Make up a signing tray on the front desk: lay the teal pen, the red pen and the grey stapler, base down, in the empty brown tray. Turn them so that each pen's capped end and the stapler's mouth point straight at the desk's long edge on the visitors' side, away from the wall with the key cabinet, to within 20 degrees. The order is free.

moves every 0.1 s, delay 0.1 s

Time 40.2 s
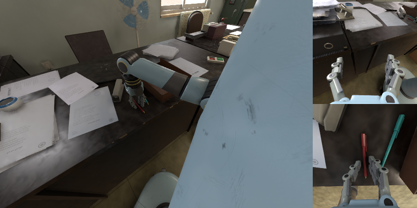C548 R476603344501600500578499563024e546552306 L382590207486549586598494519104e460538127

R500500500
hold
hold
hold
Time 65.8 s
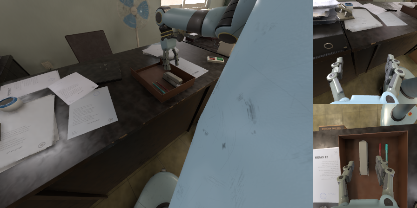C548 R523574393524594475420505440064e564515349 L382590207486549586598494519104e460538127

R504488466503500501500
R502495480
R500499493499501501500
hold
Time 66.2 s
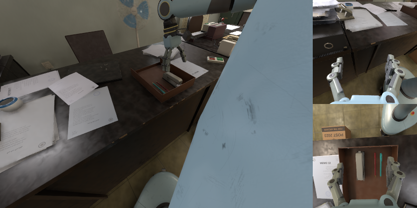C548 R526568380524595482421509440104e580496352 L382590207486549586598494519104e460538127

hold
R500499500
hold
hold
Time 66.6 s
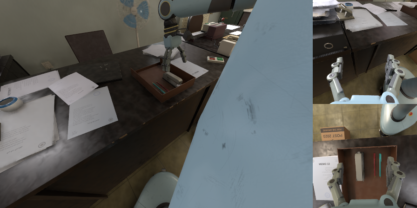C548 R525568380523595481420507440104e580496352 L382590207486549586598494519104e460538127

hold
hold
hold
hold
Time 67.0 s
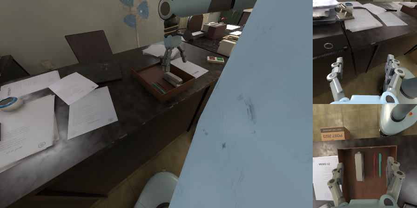C548 R526568380523595481420507440104e580496352 L382590207486549586598494519104e460538127

hold
hold
hold
hold
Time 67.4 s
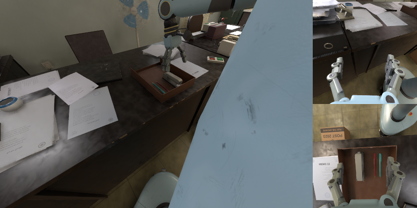C548 R526568380523595481420507440104e580496352 L382590207486549586598494519104e460538127

done
